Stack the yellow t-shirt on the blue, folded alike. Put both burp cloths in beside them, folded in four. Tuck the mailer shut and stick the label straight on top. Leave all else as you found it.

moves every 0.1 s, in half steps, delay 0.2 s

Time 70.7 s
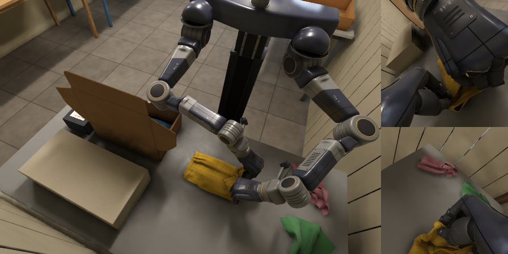C554 R567696336500600500591500458000t515538625i522552626m503548625r487547622l473549609e479647389 L555696311500600500590500457000t514459625i522450626m504448625r488453622l473451609e639635342

R491492508 L491494508499498499500
R481486512 L482488511
R478484513 L478484513
R478484513 L478484513
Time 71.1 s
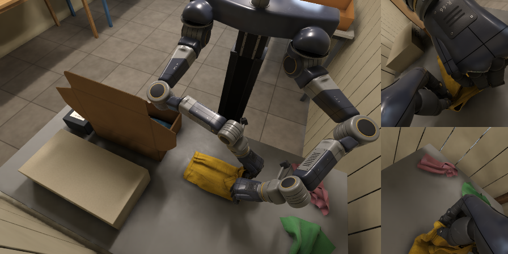C554 R566696337500600500591500458000t515538625i522552626m503548625r487547622l473549609e477647390 L554695312500600500591500458000t514459625i522450626m504448625r488453622l473451609e638634342

R478484513 L478486513e487488491
R480484514 L478486513
R480484514 L478484513
R478486513 L478484513500498500500
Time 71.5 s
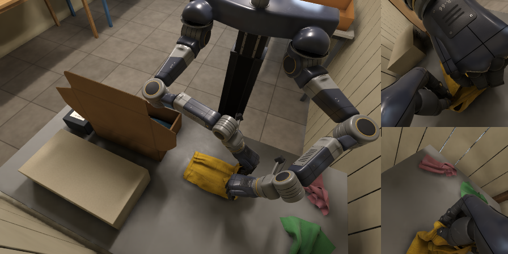C554 R561692339500600500591500458000t515538625i522552626m503548625r487547622l473549609e473646392 L550692314500600499591500458000t514459625i522450626m504448625r488453622l473451609e636632340

R475490513500500497500e477498517 L477490514500498497500
R474494514498498496500 L475494516498500496500
R474496514498498496500 L474496514498500496500
R475496516498500496500 L474496514498500496500
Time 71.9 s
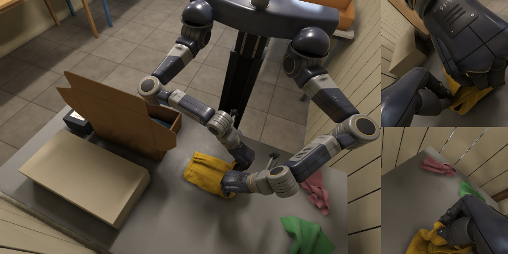C554 R555690342501600499591498459000t515538625i522552626m503548625r487547622l473549609e468646396 L544690317502600499591498459000t514459625i522450626m504448625r488453622l473451609e633630339

R474496514498500496500 L474496514497500497500
R474496514498500496500 L474496517497500497500e474488490
R475496516498500496500 L475496516497500495500
R474498517498500496500 L474496514497500495500
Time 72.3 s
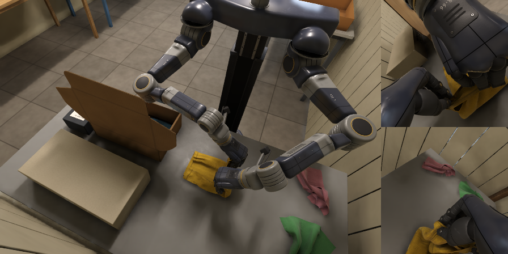C554 R550689345505600498591495459000t515538625i522552626m503548625r487547622l473549609e463649402 L538689319505600498591495459000t514459625i522450626m504448625r488453622l473451609e628628337

R474502514498500496500 L474502514497500495500
R474506514497500495500 L474506514497500495500
R475510516497500495500e482516535 L475508513497500495500
R477510514498500493500e482514535 L477510514497500495500
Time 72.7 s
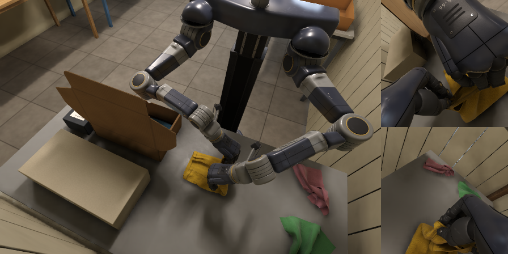C554 R545689347508600497591491459000t515538625i522552626m503548625r487547622l473549609e459652409 L533689322509600496591490459000t514459625i522450626m504448625r488453622l473451609e622626335

R477510514498500493500 L475510516497500495500
R475510513497500495500 L474510514497500495500
R475510513495500493500 L475510513495500493500e461490495
R474510514495500493500 L477510514495500493500e463490496
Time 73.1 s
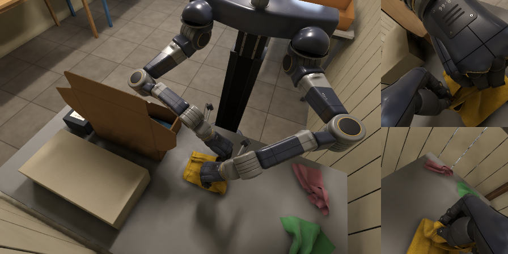C554 R540692350513599494590486459000t515538625i522552626m503548625r487547622l473549609e455656417 L528692324513599494590485459000t514459625i522450626m504448625r488453622l473451609e616626334

R475510516497500495500 L477508514497500495500e464496498
R477510514498500493500 L477512514498500493500e463498499
R475514513498500493500 L475516513497500492500
R474520514498500493500 L474518514495500493500
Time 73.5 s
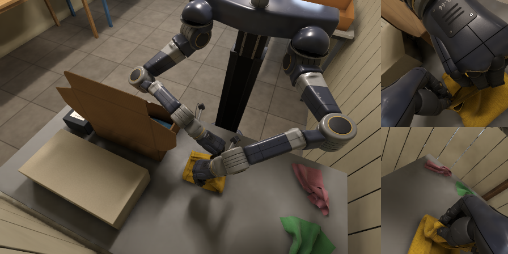C554 R534694352518598492589480459000t515538625i522552626m503548625r487547622l473549609e454660426 L522694327518598491589480460000t514459625i522450626m504448625r488453622l473451609e608624333

R474522514495500493500 L474520514495500493500
R474520514495500493500 L474520514495500493500
R475520513497500492500 L475520516497500492500
R475522513497500492500 L477520514497500492500
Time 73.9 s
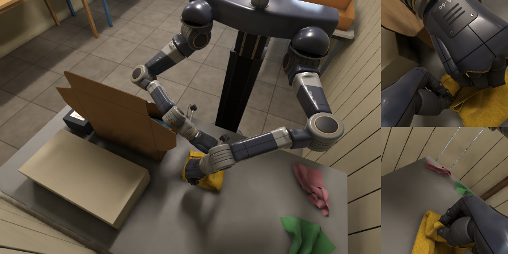C554 R528698355524596489588473460000t515538625i522552626m503548625r487547622l473549609e455666436 L517699329524596489588473460000t514459625i522450626m504448625r488453622l473451609e599624334

R474522514497500492500e509516535 L475520513495500493500
R477518514498498493500e507512531 L477520511495500493500
R488512508498500496500e505508515 L486512509
R497504503
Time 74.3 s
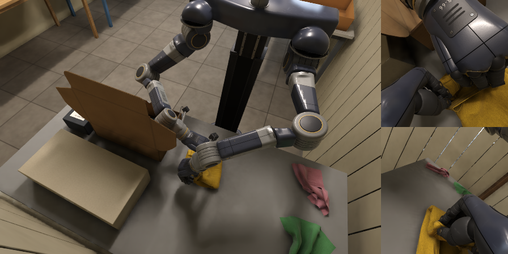C554 R523703358531594486586467461000t515538624i522552626m503548625r487547622l473549609e457670444 L511703332530594486586467461000t514459625i522449626m504448625r488453622l473451609e589626336

hold
hold
hold
hold
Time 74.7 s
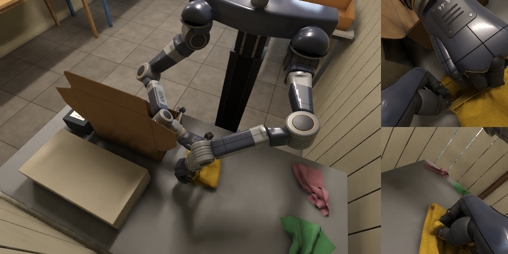C554 R521704358532594486585465461000t515538624i522552626m503548625r487547622l473549609e457670445 L510705333531594485585465461000t514459625i522449626m504448625r488453622l473451609e589626336

R504500501 L503498500
hold
hold
hold
hold
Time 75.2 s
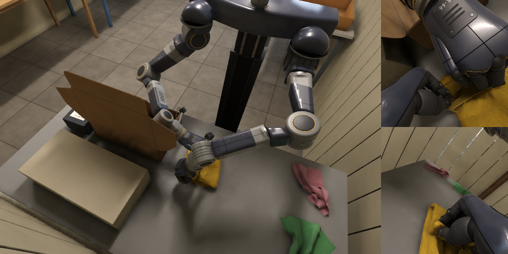C554 R522704358532594486585465461000t515538624i522552626m503548625r487547622l473549609e457670445 L510704332531594486586465461000t514459625i522449626m504448625r488453622l473451609e589626336

R496500504502500507500 L497500503503500505500
R492500506505500512500 L493500505506502511500
R492500506506502514500 L493500505506502514500
R489500506505502515500 L493500505506502514500e514514499
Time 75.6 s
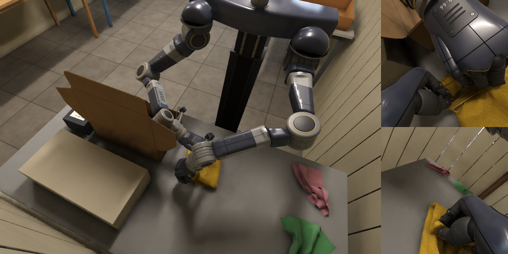C554 R521704359527595488587470460000t515538624i522552626m503548625r487547622l473549609e456668444 L509705333527595488587470460000t514459625i522449626m504448625r488453622l473451609e590628336

R489500506505502515500 L492500506506502514500e511512499
R491500508506502514500 L492500506506502514500
R489504509508502515500 L492502506508502515500
R488506508508502515500 L493504505507502517500
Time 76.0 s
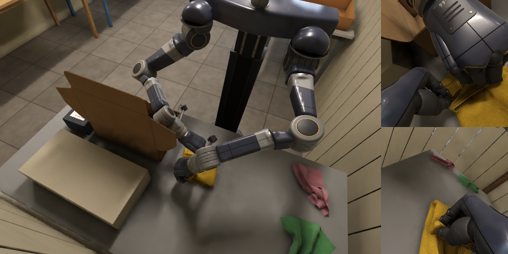C554 R517705360515599492589483457000t515538625i522552626m503548625r487547622l473549609e452664442 L506705334516599493589483457000t514459625i522450626m504448625r488453622l473451609e593631336

R486506506508502515500 L492506503508502518500
R488504505508502515500 L492504503508502515500
R493502505503500511500 L496502502505500510500
hold
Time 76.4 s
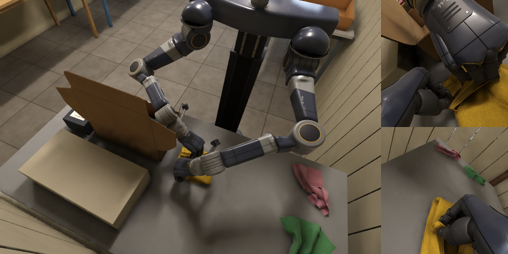C554 R514706361504600498589496455000t515538625i522552626m503548625r487547622l473549609e450660439 L504706335504600498589496455000t514459625i522450626m504448625r488453622l473451609e597637336

hold
hold
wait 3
R507486498501500501500 L508486500
R515472495e493480475 L517474496
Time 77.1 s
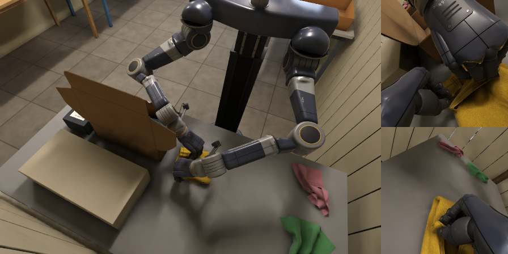C554 R513706362503600498590496456000t515538625i522552626m503548625r487547622l473549609e450659439 L503706335503600499590497456000t514459625i522450626m504448625r488453622l473451609e598638337

R521468495501500501500 L519468493500500503500
R521468495501498501500 L518468495
R518468495501498501500 L518468495501500501500e518482495
R518468495501500501500 L518468495501498501500
